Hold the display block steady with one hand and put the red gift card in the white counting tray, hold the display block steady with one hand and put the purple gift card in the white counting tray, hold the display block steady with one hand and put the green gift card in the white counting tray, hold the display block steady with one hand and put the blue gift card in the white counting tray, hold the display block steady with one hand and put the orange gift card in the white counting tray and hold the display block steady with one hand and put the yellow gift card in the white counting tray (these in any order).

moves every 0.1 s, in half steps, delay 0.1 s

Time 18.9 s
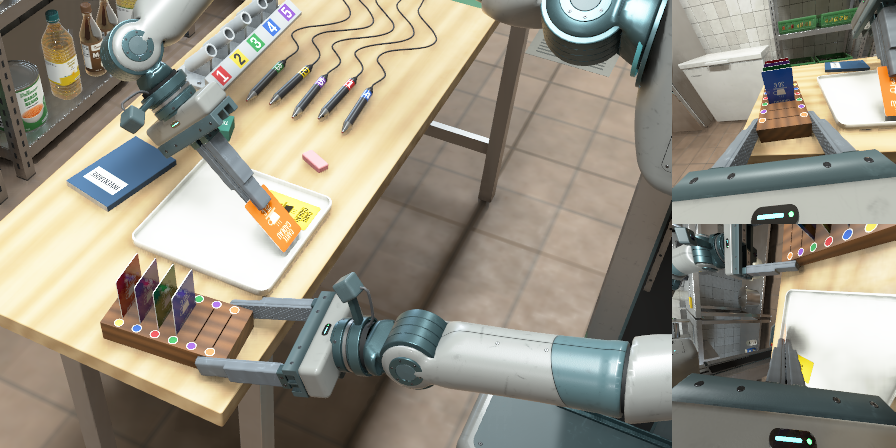C543 R481718485564570469436571530000e492637563 L469728436411535531533500594088e609682395

hold
hold
R504498500500500500514
R504498500500500500513
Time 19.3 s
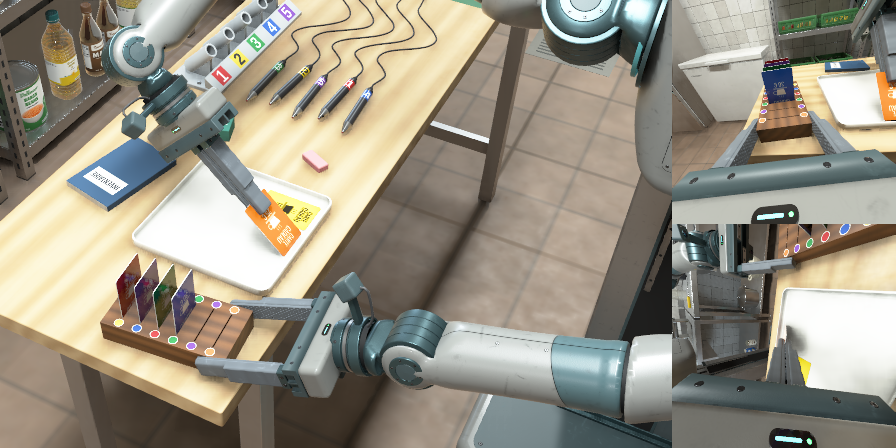C543 R481719485564571470436571530000e492637563 L469728436411535531533500594088e609682395

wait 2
R502498502
R491510507
R476524513
R466536518
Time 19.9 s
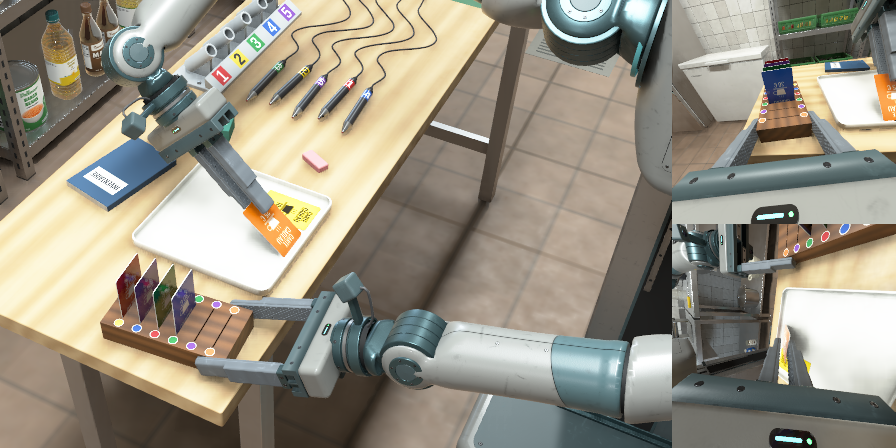C543 R480720485564571470436571530013e492638563 L469728436411535531533500594088e609682395

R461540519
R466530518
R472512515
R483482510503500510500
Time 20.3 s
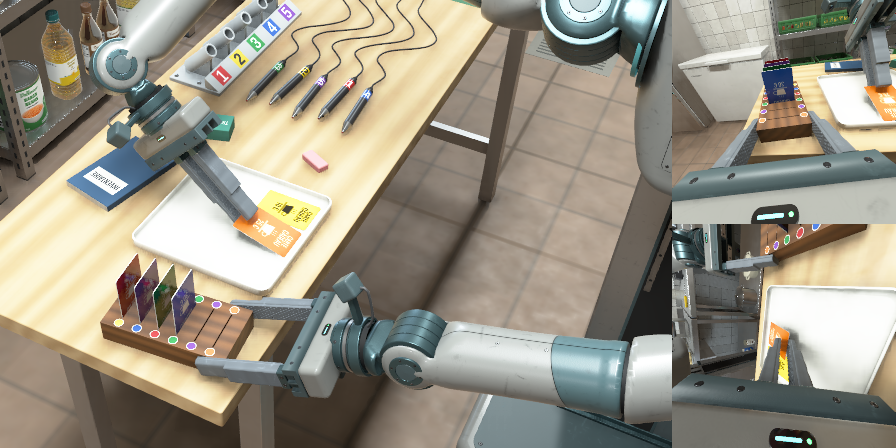C543 R474726488564570470437571530013e489642559 L469728436411535531533500594088e609682395

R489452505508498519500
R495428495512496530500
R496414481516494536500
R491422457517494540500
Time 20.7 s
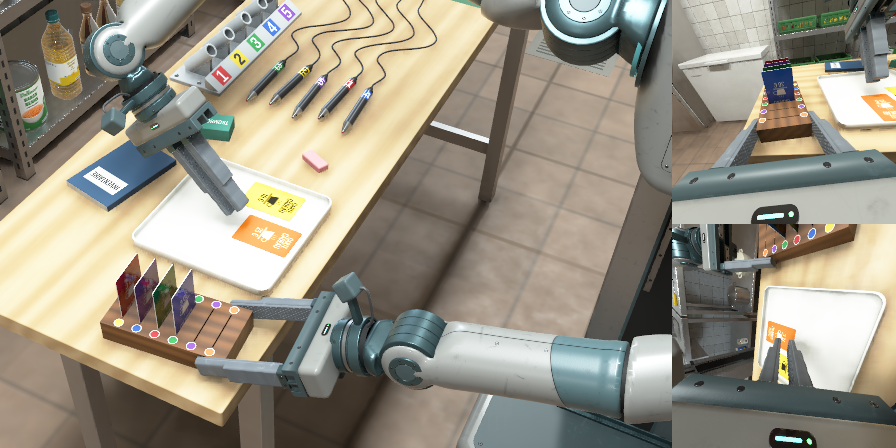C543 R471721489559576473431565532013e491638562 L469728436411535531533500594088e609682395

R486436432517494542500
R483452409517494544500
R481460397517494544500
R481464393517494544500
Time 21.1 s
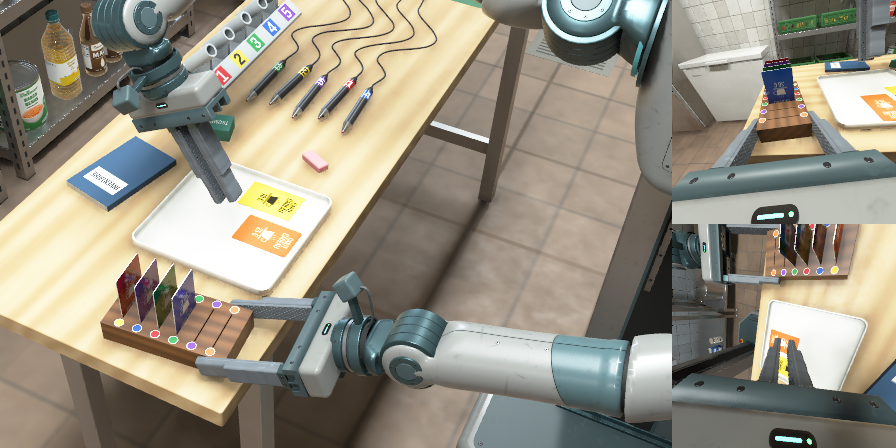C543 R469710480539590483416543534013e491637561 L469728436411535531533500594088e609682395

R481464391517494542500
R479466391515496542500
R480470389515496540500
R477484390512496534500e463580360
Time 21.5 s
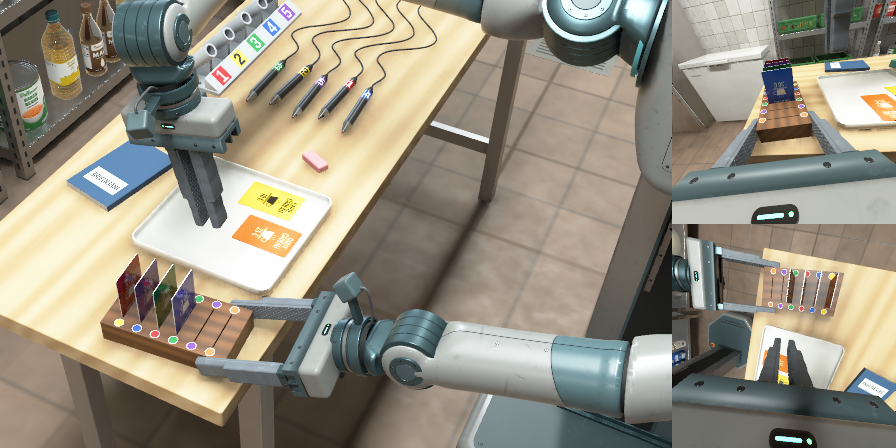C543 R466704462516598494408518534013e483649546 L469728436411535531533500594088e609682395

R477502396509496523500e474566370
R478524415504498515500e484544399
R482540435
R489548460
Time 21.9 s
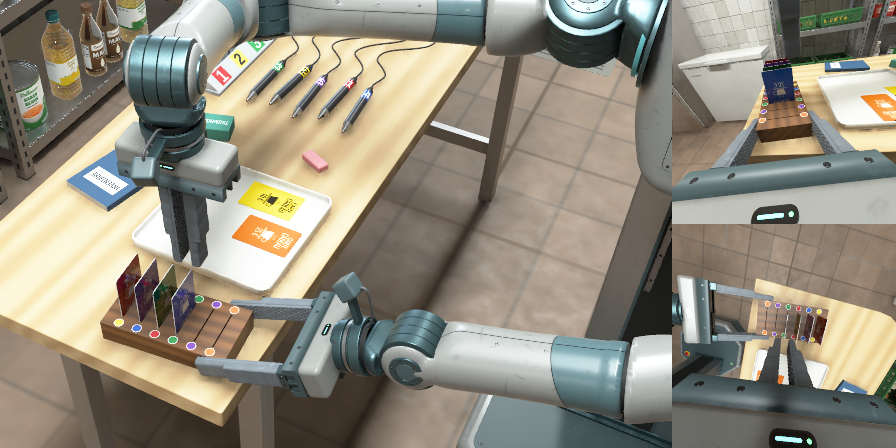C543 R461704444501600500406501533013e477660525 L469728436411535531533500594088e609682395

R496548481
R501534494
R502518500500500500500
hold
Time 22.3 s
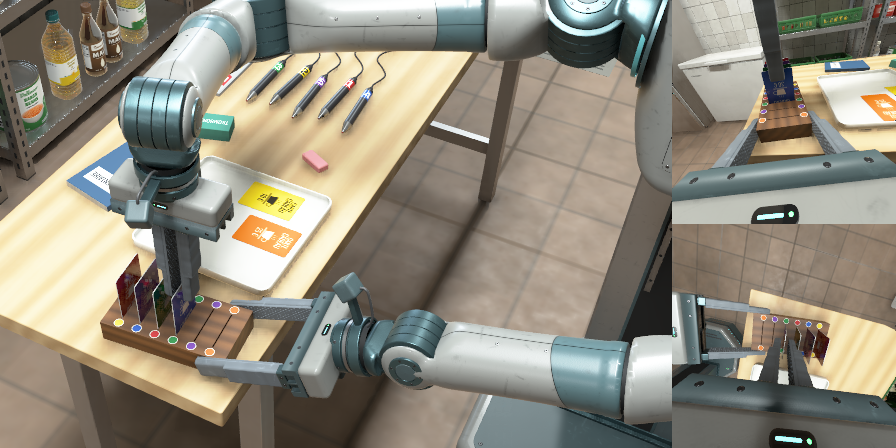C543 R459712439500600500406500533013e477664520 L469728436411535531533500594088e609682395

hold
R504498500
hold
R504498500500500500487
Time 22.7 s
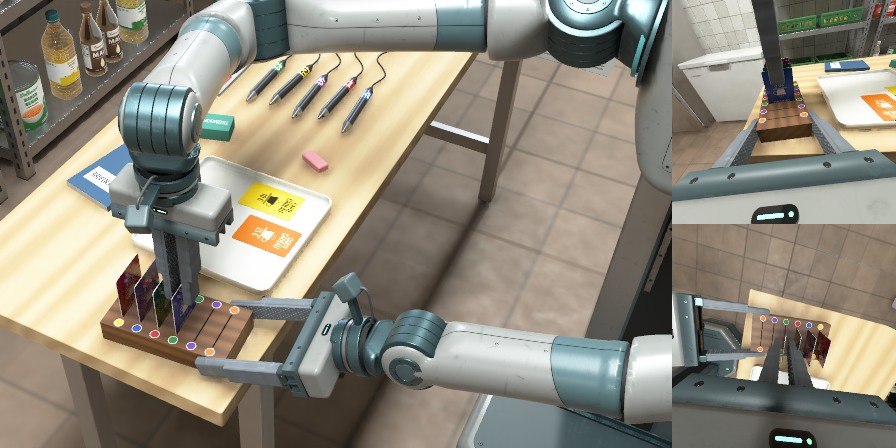C543 R459713439500600500406500533013e477664520 L469728436411535531533500594088e609682395

hold
hold
hold
R502490500
R502474500
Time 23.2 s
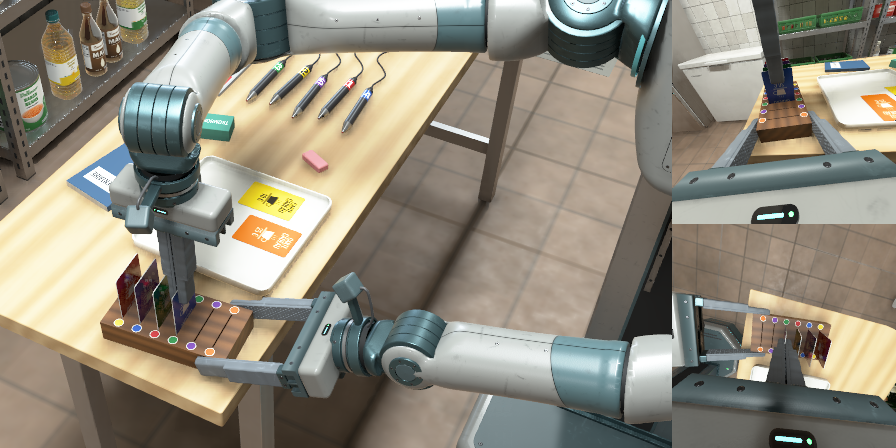C543 R459713439500600500406500533000e477664520 L469728436411535531533500594088e609682395

R502454500
R504436500
R507432509498500498500
R511442522495502489500
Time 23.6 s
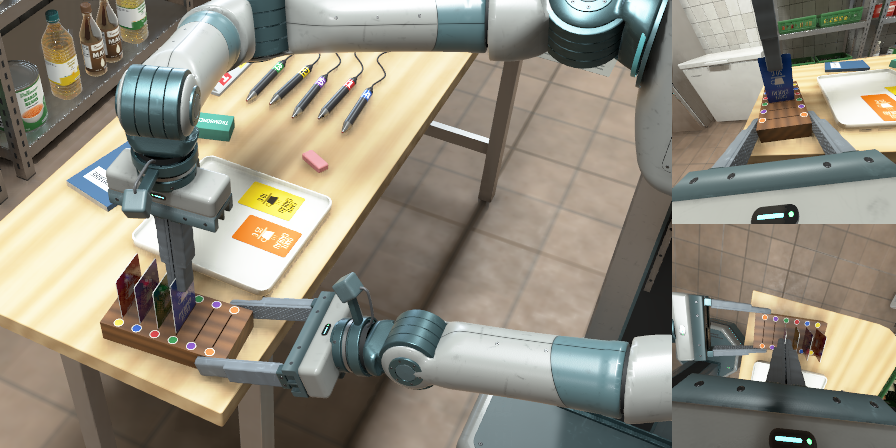C543 R459706439500600500406500533000e477663519 L469728436411535531533500594088e609682395

R517462538491504479500
R524486553488504466500
R527504562485504462500
R530512564483506458500
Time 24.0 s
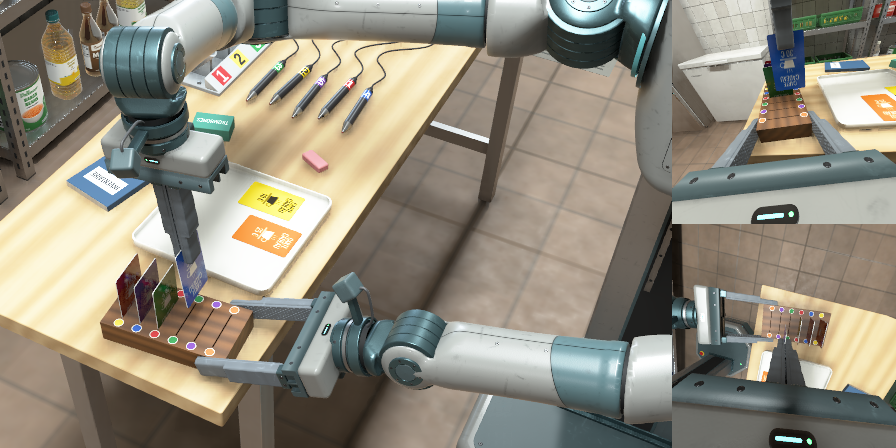C543 R462701445513599495407514534000e477660525 L469728436411535531533500594088e609682395

R530516564481506457500
R532516565481506457500
R532518565483506458500
R532520565483506458500
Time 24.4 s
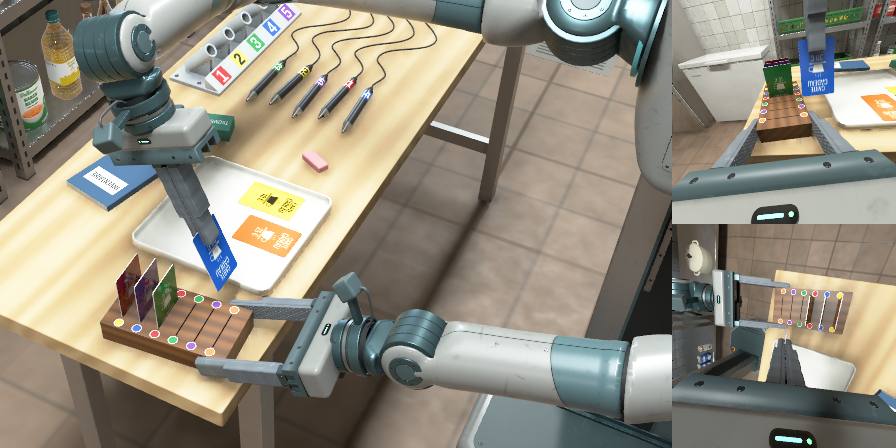C543 R467704456536592484415539534000e481653540 L469728436411535531533500594088e609682395

R532524565483506458500
R532528565483508460500
R531536558484506464500
R525544545487506472500
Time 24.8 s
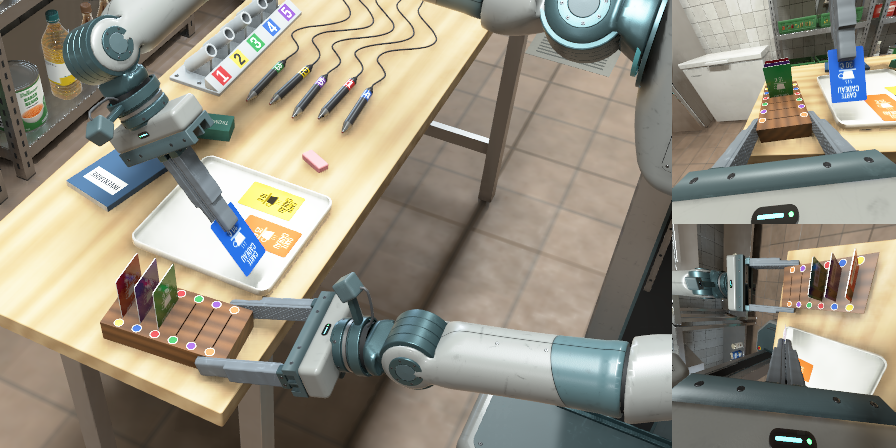C543 R472708466556579474428562532000e485645551 L469728436411535531533500594088e609682395

R518550531492504481500
R510550517
R507542507
R504526502
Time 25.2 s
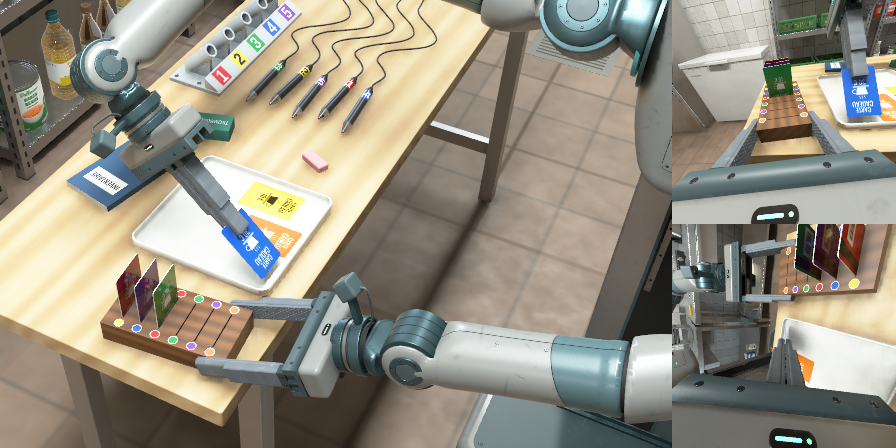C543 R474717471564571469436571531000e486643553 L469728436411535531533500594088e609682395

hold
hold
hold
hold
R504496500500500500514
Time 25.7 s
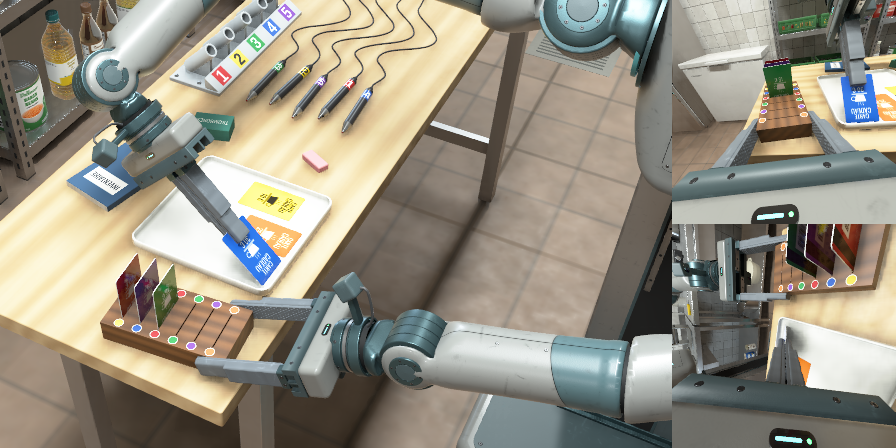C543 R474719471564571470436571531000e485644552 L469728436411535531533500594088e609682395

R504496500500500500513
hold
hold
R496504503
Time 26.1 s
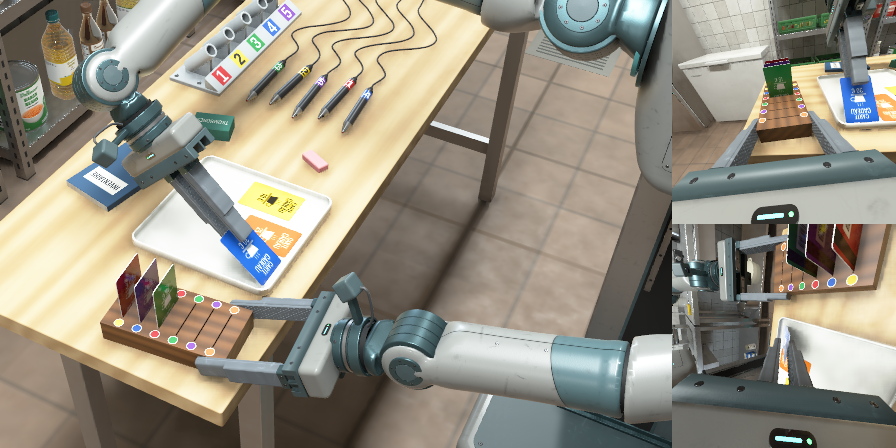C543 R474719471564571470436571531013e485644552 L469728436411535531533500594088e609682395

R483518510
R472532517
R465540520
R465536520
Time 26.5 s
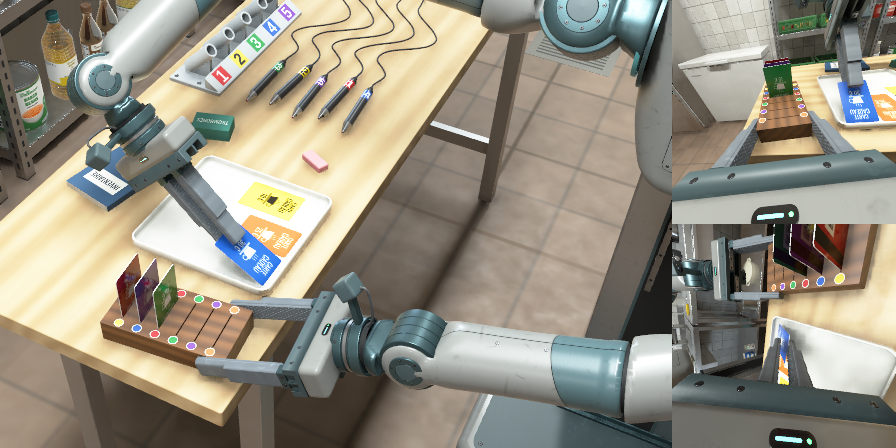C543 R471723473564571470436571531013e485645551 L469728436411535531533500594088e609682395

R467522518
R476498513501498504500
R487468510504498513500
R494442503509496523500
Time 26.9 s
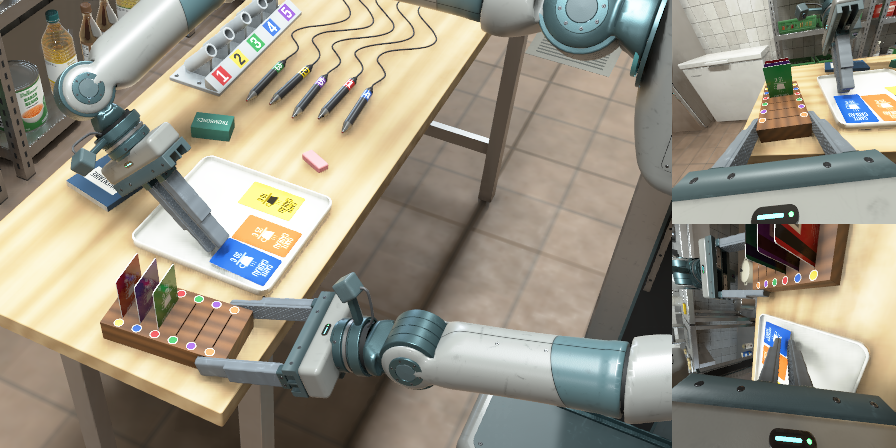C543 R466726475564571470436570531013e484649549 L469728436411535531533500594088e609682395

R497422496512496534500
R494418483515494538500
R490426468515494540500
R488442454517494540500
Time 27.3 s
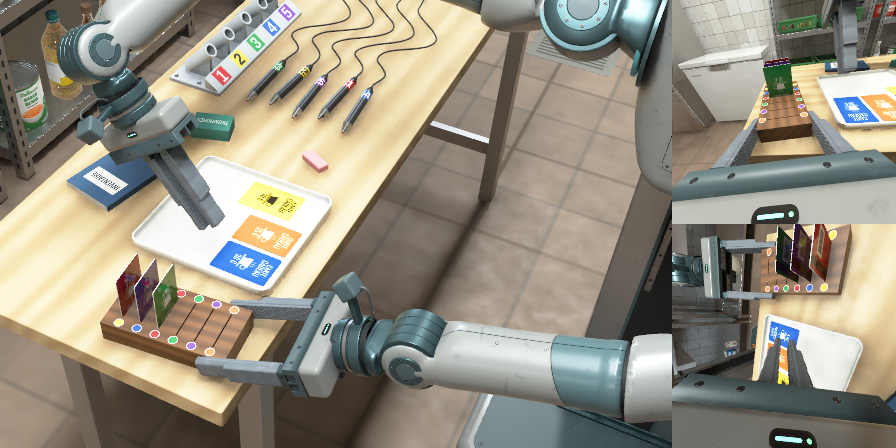C543 R464714474550583477423555533013e486642553 L469728436411535531533500594088e609682395

R485456444517494542500
R483462439517494542500
R484466437517494542500
R482466435517494542500
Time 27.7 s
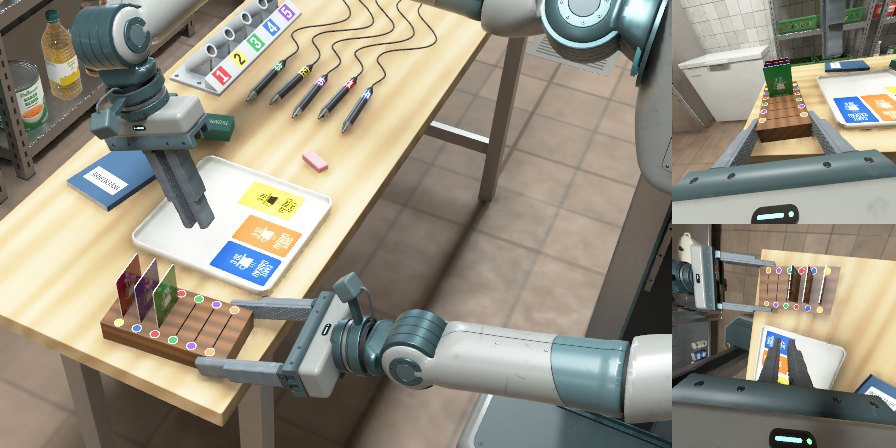C543 R461707465529595488412532534013e484646549 L469728436411535531533500594088e609682395

R480470431517494542500
R479476425515496540500e473564394
R476492416512496532500e478558388
R476510416507498521500
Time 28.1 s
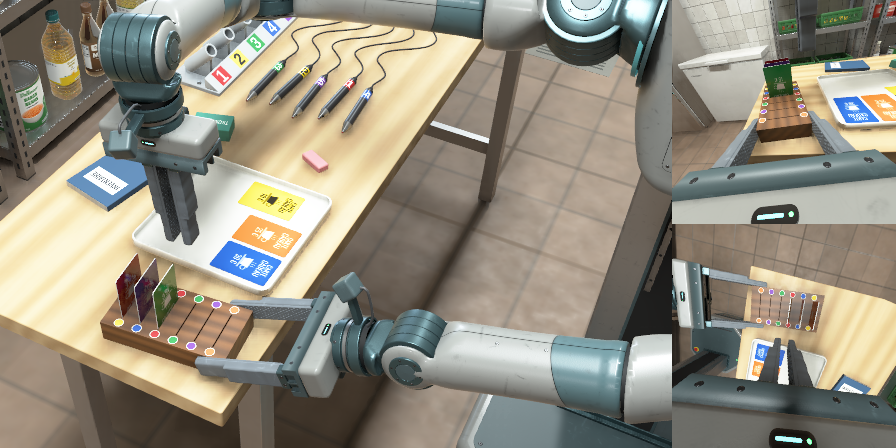C543 R457703452505600498406505534013e479659531 L469728436411535531533500594088e609682395

R479530429
R486544450
R493548473
R499542490
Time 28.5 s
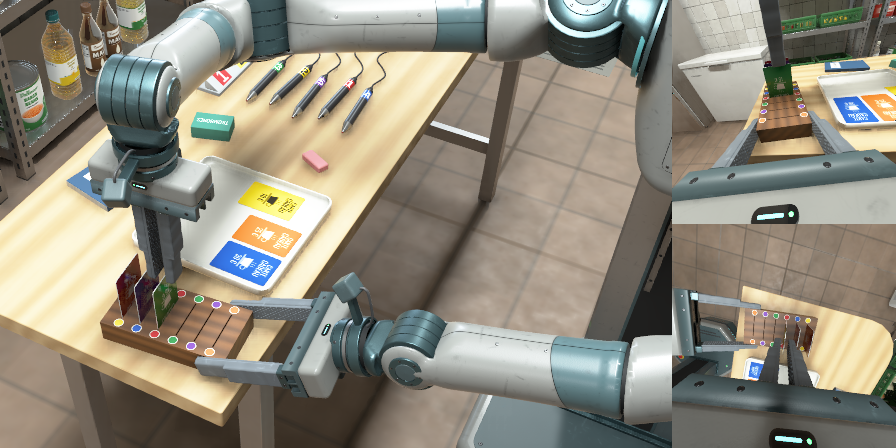C543 R454708442501600500406501533013e477664521 L469728436411535531533500594088e609682395

hold
hold
hold
hold
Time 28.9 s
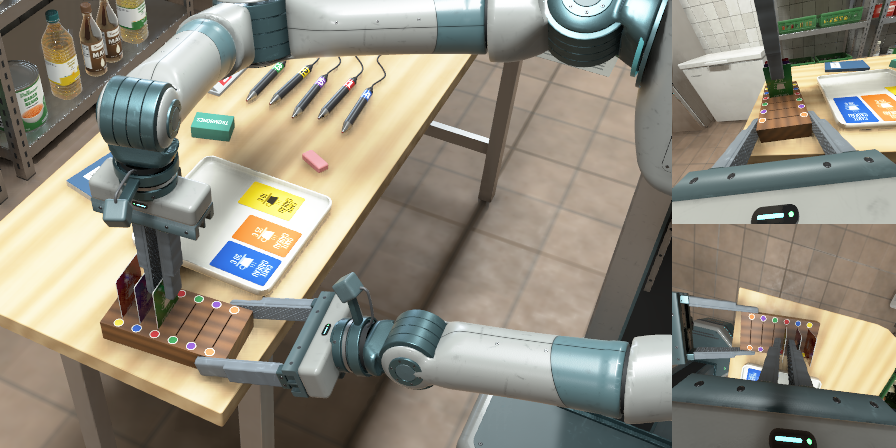C543 R454713441500600500406500533013e478666520 L469728436411535531533500594088e609682395

R502498502500500500487
hold
hold
R504498500
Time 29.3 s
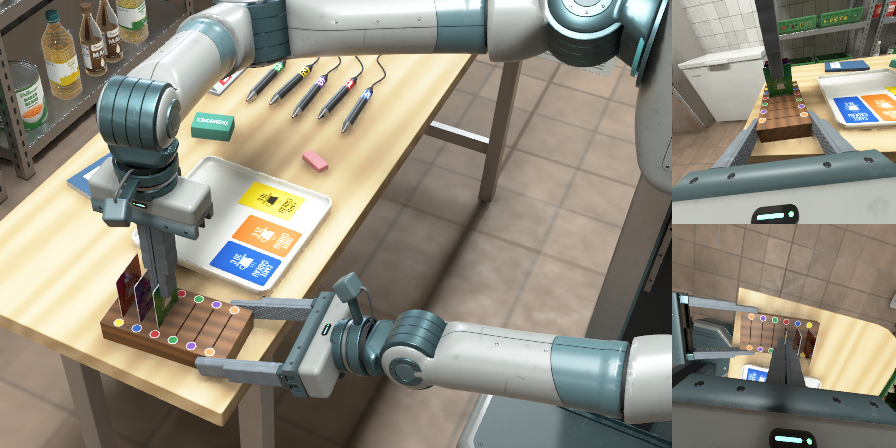C543 R453713441500600500406500533000e478666520 L469728436411535531533500594088e609682395

R504490500
R504474500
R504454500
R502436500e496480485
R506434515499500496500e496468501
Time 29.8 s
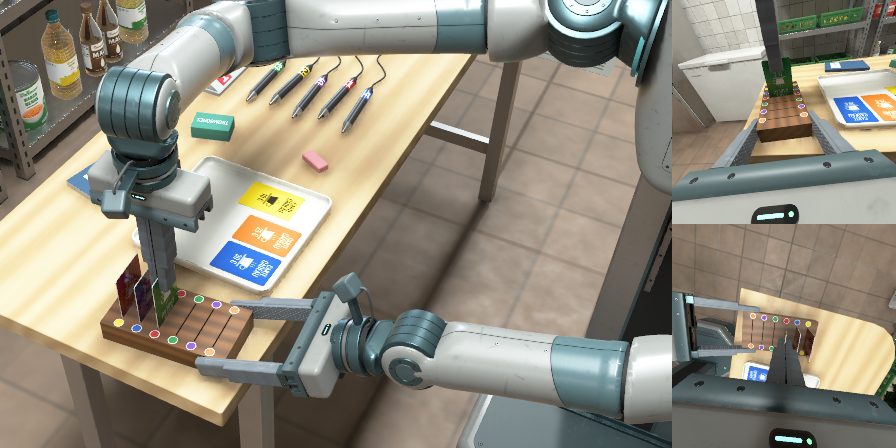C543 R454709441500600500406500533000e477665520 L469728436411535531533500594088e609682395

R511442542496502487500e501464538
R514464578491504477500e508458580
R521486609486504468500
R524504628485506462500
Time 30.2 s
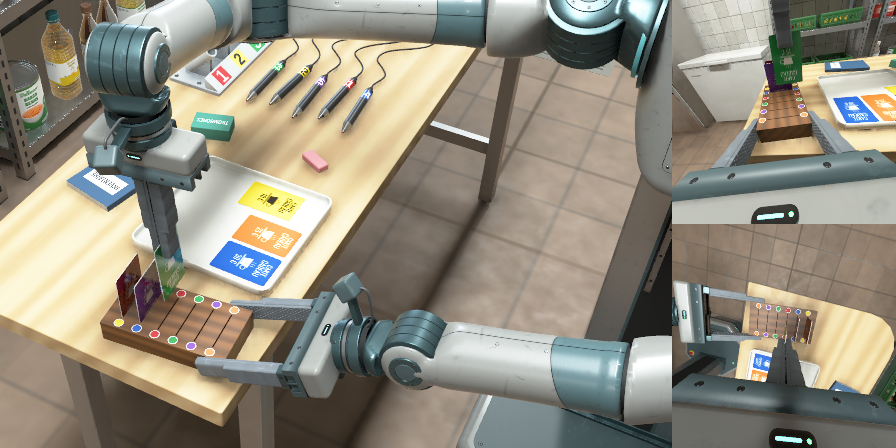C543 R455701451511599496407511534000e478657530 L469728436412535531533500594088e609682395

R527512634483506458500
R529514637481506457500
R527516634481506457500
R527516636481508457500
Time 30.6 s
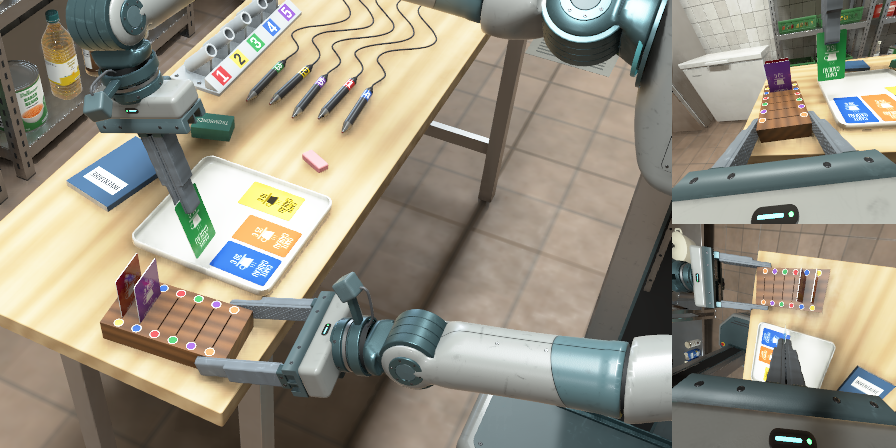C543 R459703471531594487412533534000e484647548 L469728436411535531533500594088e609682395

R527520636483508458500
R529522637483508458500
R530526633483506460500
R527530618484504464500
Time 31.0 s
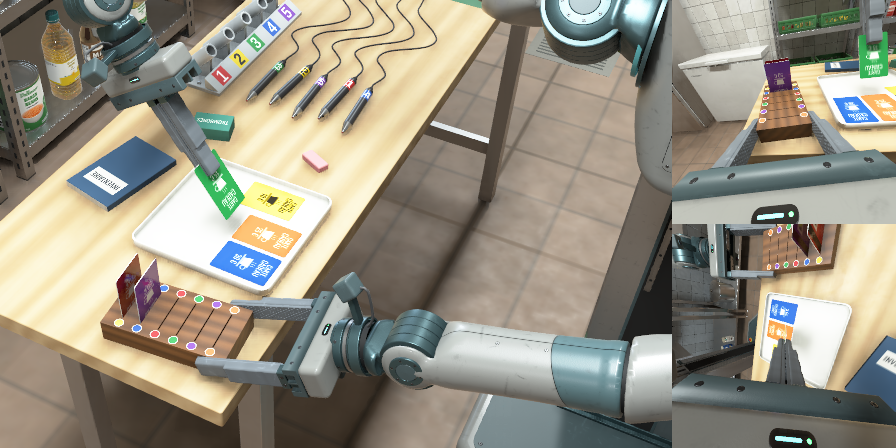C543 R463707493552582476425557533000e492634562 L469728436411535531533500594088e609682395

R523542594489504472500
R517550561494502481500
R512554534
R506546513
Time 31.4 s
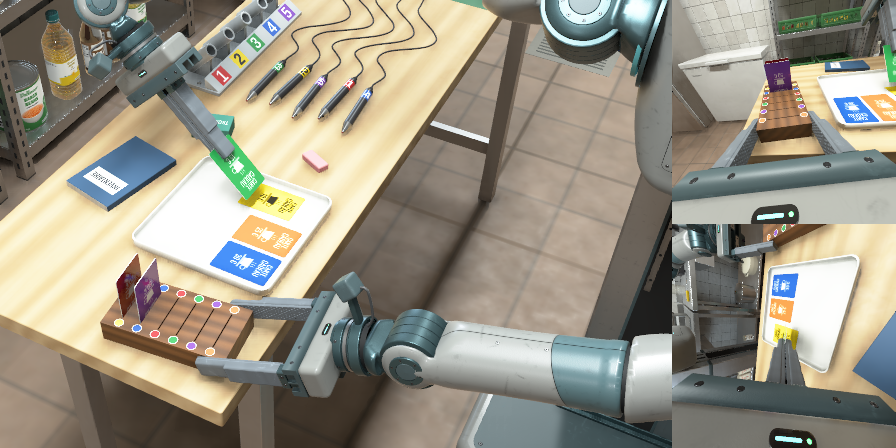C543 R466714508563571469436570531000e494632565 L469728436411535531533500594088e609682395

hold
R504510502
R504502502500500502500
hold
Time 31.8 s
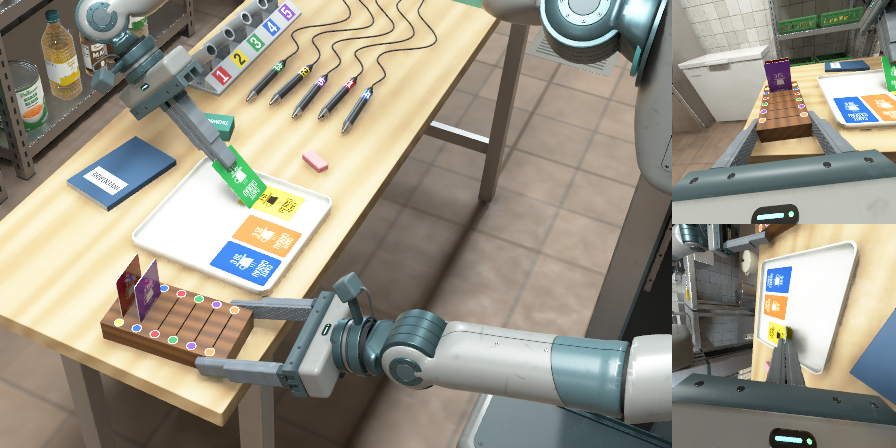C543 R467719509564570470437571531000e493635564 L469728436411535531533500594088e609682395

hold
R502498500500500500514
R502498500500500500513
R502498500
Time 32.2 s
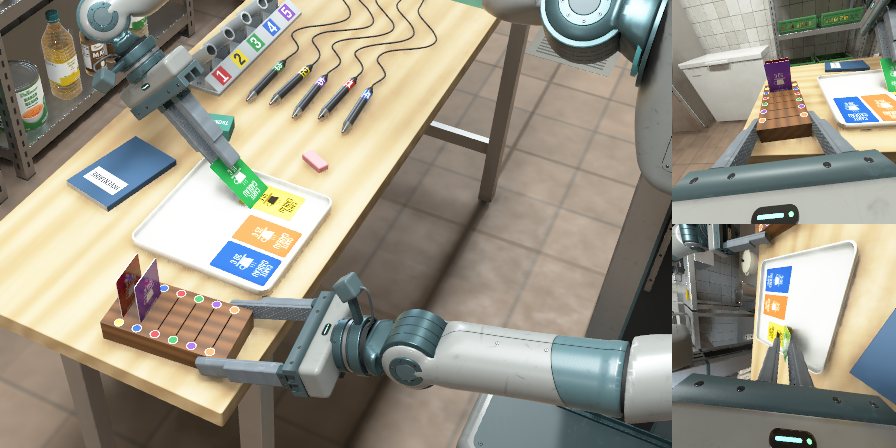C543 R467719509564570469437571530013e493635564 L469728436411535531533500594088e609682395

R491508507
R478520511
R467532518
R466534518
